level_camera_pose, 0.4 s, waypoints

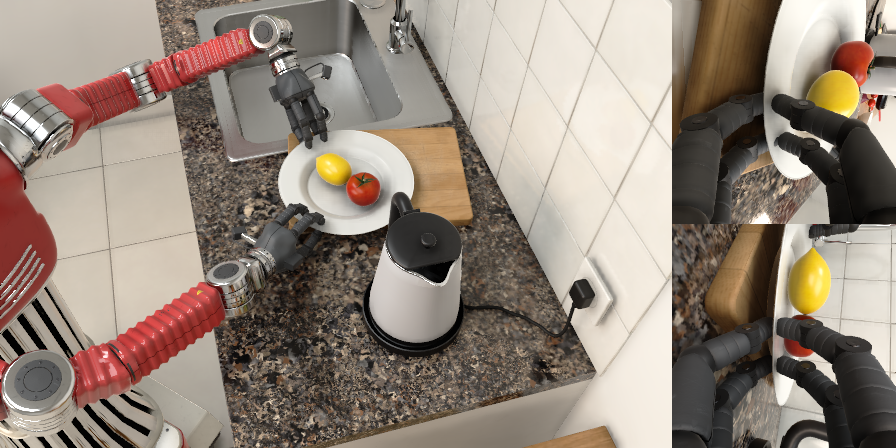R -47 1056 816, 55 22 81, 9 -97 21, 0, tips 18 -12 145, 18 1 143, -18 -1 143, -18 -14 146. L -43 1052 1014, 39 61 -69, 24 -79 -57, 0, tips 18 -3 142, 18 -14 146, -18 -12 145, -18 3 143. Camera 1107, 0 80 60, 100 0 0
R488764454555522581509403521000t500500500i500500500m500500500r500500500 L489763503539561431524421443000t500500500i500500500m500500500r500500500

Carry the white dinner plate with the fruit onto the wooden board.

R488763454555522581508403521000t500497500i500502500m500503499r500498500 L489763503538562432524422442000t500503500i500497499m500498499r500504500
